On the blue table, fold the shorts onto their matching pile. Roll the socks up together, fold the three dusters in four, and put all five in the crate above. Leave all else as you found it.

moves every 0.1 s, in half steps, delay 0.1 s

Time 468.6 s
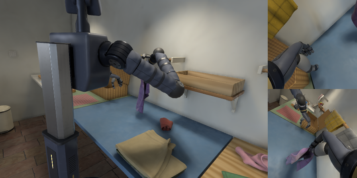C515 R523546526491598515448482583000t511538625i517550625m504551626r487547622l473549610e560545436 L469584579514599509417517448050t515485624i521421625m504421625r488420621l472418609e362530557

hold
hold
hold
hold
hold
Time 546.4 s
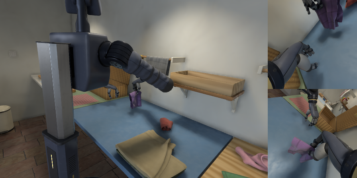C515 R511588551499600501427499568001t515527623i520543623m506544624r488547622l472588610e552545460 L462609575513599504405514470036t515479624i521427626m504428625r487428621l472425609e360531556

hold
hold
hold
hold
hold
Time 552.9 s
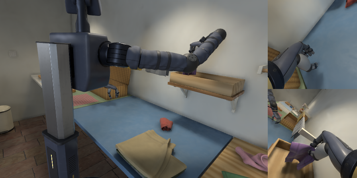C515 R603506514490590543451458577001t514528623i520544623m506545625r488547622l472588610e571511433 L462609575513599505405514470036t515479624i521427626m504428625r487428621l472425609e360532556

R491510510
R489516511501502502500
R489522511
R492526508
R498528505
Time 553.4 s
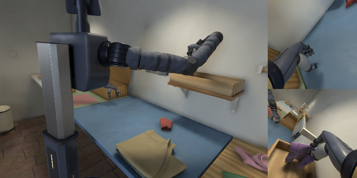C515 R600511517490590543452458577001t514528623i520544623m506545625r488547622l472588610e570515432 L462609575513599504405514470036t515479624i521427626m504428625r487428621l472425609e360532556

R501530497
R507526491
R513522484
R516516480
R517512478
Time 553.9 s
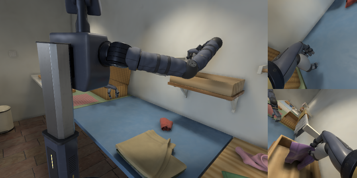C515 R602518515489590543453457577001t514528623i520544623m506545625r488547622l472588610e570518429 L462609575513599504405514470036t515479624i521427626m504428625r487428621l472425609e360532556

R519508477
R520506476
R519504477
R519506477497500499500
R519508477497500497500
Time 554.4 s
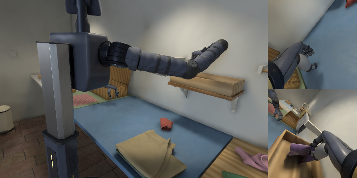C515 R607520509489590543452458577001t514528623i520544623m506545625r488547622l472588610e570517427 L462609575513599504405514470036t515479624i521427626m504428625r487428621l472425609e360532556

R517508480497500497500
R514506481
R511506485497500499500
R510506487
R507504491
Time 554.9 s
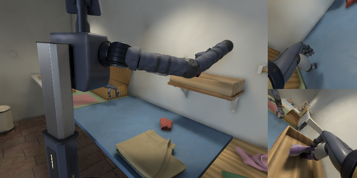C515 R612522504491591541452460578001t514528623i520544623m506545625r488547622l472588610e570516427 L462609575513599504405514470036t515479624i521427626m504428625r487428621l472425609e360532556

R504502494
R503500497
hold
hold
hold
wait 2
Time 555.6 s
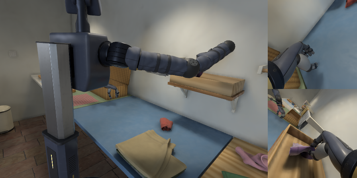C515 R613523503491591540452460578001t514528623i520544623m506545625r488547622l472588610e570516427 L462609575513599504405514470036t515479624i521427626m504428625r487428621l472425609e360532556

R501500497
R504502494499500498500
R506502489
R509502485497500499500
R513504484497500497500
R513506484
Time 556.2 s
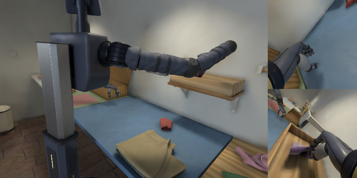C515 R615523500493592539451462579001t514528623i520544623m506545625r488547622l472588610e571515427 L462609575513599505405514470036t515479624i521427626m504428625r487428621l472425609e360532556

R514508481497500497500
R513508479497500497500
R513508479497500497500
R512508482497502497500
R513510484497502497500
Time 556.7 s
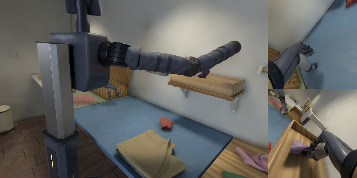C515 R619526494495593537451466580001t514528623i520544623m506545625r488547622l472588610e571514426 L462609575513599504405514470036t515479624i521427626m504428625r487428621l472425609e360532556

R513512484497500497500
R512512482497500497500
R510514483496500495500
R511516485
R511514485498500496500
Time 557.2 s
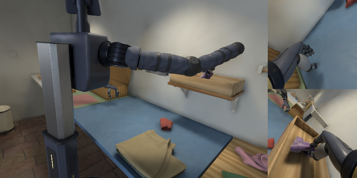C515 R622530490498594534450470581001t514528623i520544623m506545625r488547622l472588610e571513425 L462609575513599504405514470036t515479624i521427626m504428625r487428621l472425609e360532556

R508510488497500497500
R506508489
R504506494499500498500
R502506495
R501502497
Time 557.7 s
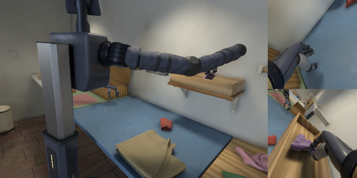C515 R624532487500595533449472581001t514528623i520544623m506545625r488547622l472588610e571513424 L462609575513599504405514470036t515479624i521427626m504428625r487428621l472425609e360532556

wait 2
R500500500
hold
R501502497
R503506497497500499500
R505512496496500500500
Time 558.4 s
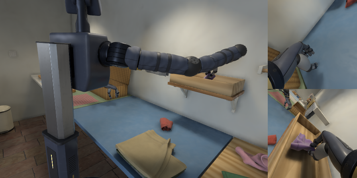C515 R624533487500595532449473582001t514528623i520544623m506545625r488547622l472588610e571513425 L462609575513599505405514470036t515479624i521427626m504428625r487428621l472425609e360532556

R507516495496500500500
R508518494495500498500
R508518492495500498500
R506518493496500500500
R507520495496500500500
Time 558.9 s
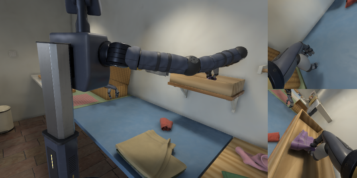C515 R626538485501596528449477583001t514528623i520544623m506545625r488547622l472588610e571513427 L462609575513599504405514470036t515479624i521427626m504428625r487428621l472425609e360532556

R507520497495500498500
R505520496
R505518496497500499500
R505516496496500500500
R501512497
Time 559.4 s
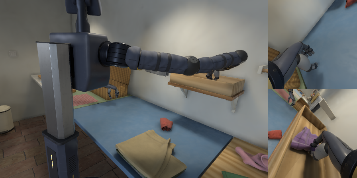C515 R628543484502597524449480583001t514528623i520544623m506545625r488547622l472588610e571513429 L462609575513599505405514470036t515479624i521427626m504428625r487428621l472425609e360532556

R500508500
R502504499
hold
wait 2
Rt503525492i499490495m499496497r500502500
Rt502513497i500505501m499507500r499509501l500494501
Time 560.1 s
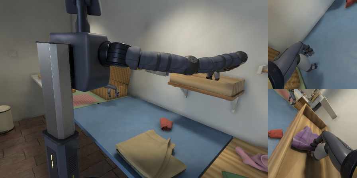C515 R628544483502597524449481584001t514528623i520544623m506545625r488547622l472588610e571513429 L462609575513599504405514470036t515479624i521427626m504428625r487428621l472425609e360532556

Rt501500501i501518503m499517502r498522502l501487500
R500498500t501494501i501522502m500519501r500521500l501486500
Rt500489502i500520501m500516500r500512499l501492498
Rt500493501i500513500m500512500r501504499
Rt500498500r500503500l500500499
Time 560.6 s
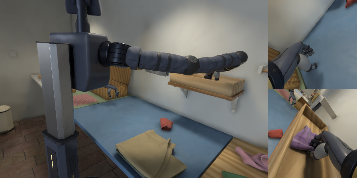C515 R628544483502597524449481584028t515524624i521567626m504566625r487568622l473573610e571513429 L462609575513599504405514470036t515479624i521427626m504428625r487428621l472425609e360532556

Ri500502500m500503500
hold
hold
hold
R499498498
R499496498
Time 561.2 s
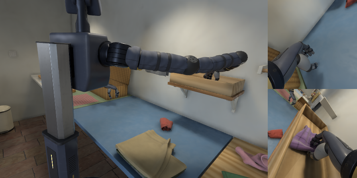C515 R628544483502597524449481584032t515524624i521571626m504570625r487571622l473573609e571513429 L462609575513599504405514470036t515479624i521427626m504428625r487428621l472425609e360532556

R501496497
R502496499
R500496500
R500494500
R501494497
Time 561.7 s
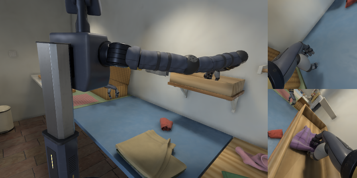C515 R629543483502597524449481584032t515524624i521571626m504570625r487571622l473573609e571512430 L462609575513599504405514470036t515479624i521427626m504428625r487428621l472425609e360532556

hold
hold
R500498500
hold
hold
hold
